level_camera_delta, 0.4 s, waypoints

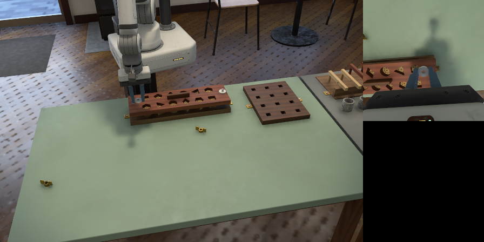R -194 749 1097, 1 100 0, -99 0 -17, 25. Base. Camera 1642, -3 62 79, 100 4 0

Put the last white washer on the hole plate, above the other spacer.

R470517538500500500492 B500500500
